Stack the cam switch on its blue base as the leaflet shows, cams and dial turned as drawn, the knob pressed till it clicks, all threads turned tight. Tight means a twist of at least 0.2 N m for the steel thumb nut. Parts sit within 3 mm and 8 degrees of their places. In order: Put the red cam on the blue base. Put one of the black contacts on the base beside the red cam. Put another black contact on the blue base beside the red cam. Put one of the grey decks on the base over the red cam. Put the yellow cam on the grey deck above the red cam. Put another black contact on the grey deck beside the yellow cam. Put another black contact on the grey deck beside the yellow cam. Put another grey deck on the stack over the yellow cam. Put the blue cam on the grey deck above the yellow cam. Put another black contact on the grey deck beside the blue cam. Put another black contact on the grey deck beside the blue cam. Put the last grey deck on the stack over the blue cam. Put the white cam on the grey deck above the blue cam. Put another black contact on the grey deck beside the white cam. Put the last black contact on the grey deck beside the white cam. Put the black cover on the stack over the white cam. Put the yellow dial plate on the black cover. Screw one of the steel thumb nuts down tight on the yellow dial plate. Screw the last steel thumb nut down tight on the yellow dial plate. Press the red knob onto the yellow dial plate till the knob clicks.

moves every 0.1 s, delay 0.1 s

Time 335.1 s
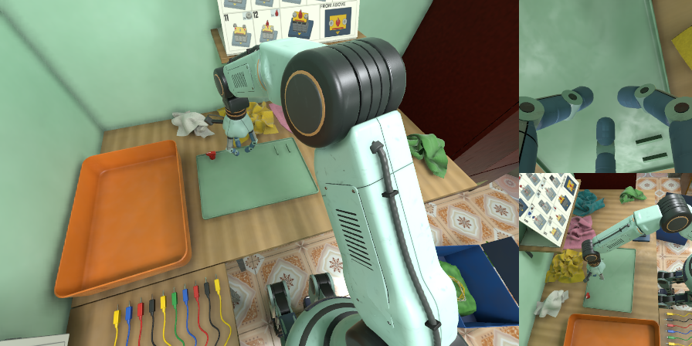C556 R482638370501600499557500582026t500479647i518510646m482511647e521540302

R450509513500486501500
R462507511500489501500
R474505507501492501500
R487502504
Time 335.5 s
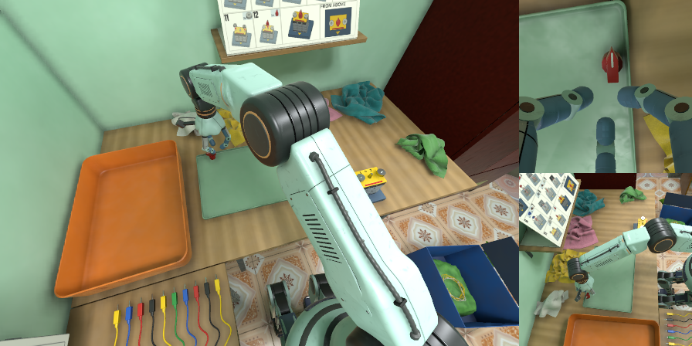C556 R460641375501600499538500593026t500479647i518510646m482511647e509556307

R496501501
hold
hold
R501506501
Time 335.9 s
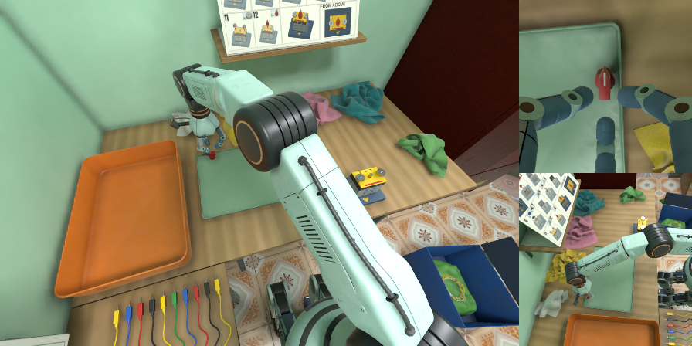C556 R457642376500600500535500594026t500479647i518510646m482511647e507559308

R502513501500499500500
R502515500
R502513500
R501512500
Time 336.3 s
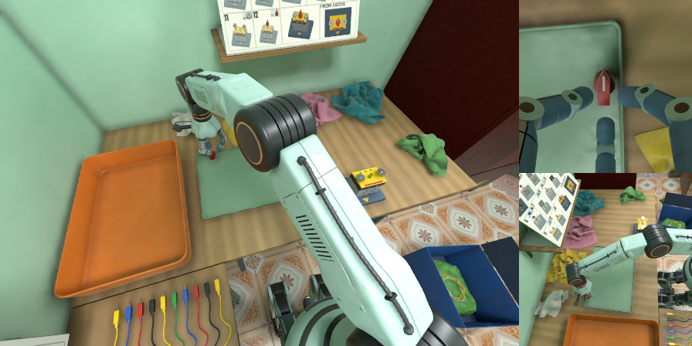C556 R457646376500600500534500594026t500479647i518510646m482511647e507560308

R500510500
R500506500
hold
hold
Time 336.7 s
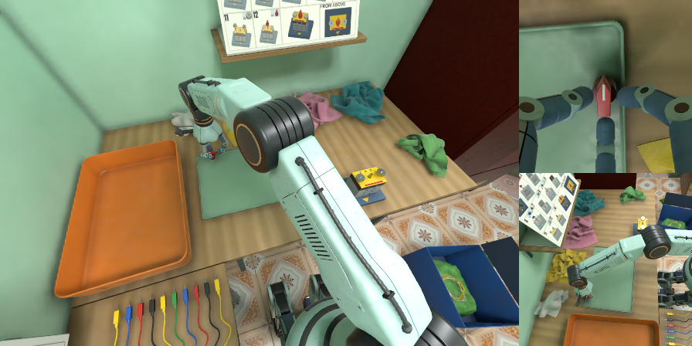C556 R458650376500600500534500594026t500479647i518510646m482511647e506562309

Rt500505500i496498500m504497500
hold
Rt500506500m504497500
Rt500505500i496498500m505498500
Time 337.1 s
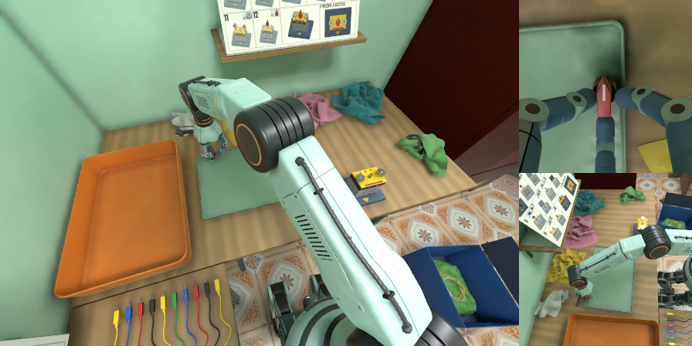C556 R458650376500600500534500594018t500483647i515509646m485508647e506562309

Rt500505500i496498500m505498500
Rt500501500i501500500m505497500
Rt500502498i498499498m502498498
hold
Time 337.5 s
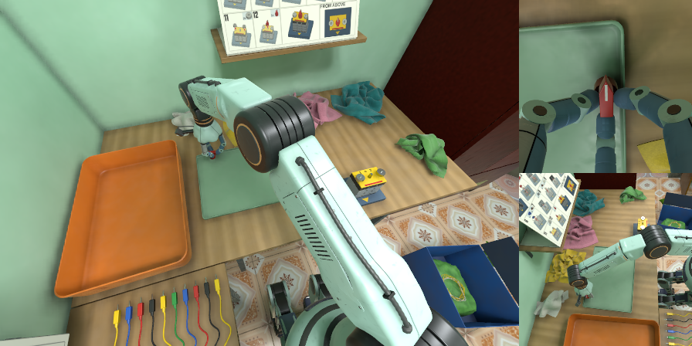C556 R458650376500600500534500594014t500486647i516509647m488507648e506562309

Rt500502499i496498499m501500499
Rt500502500
Ri498498500
Rm502499499
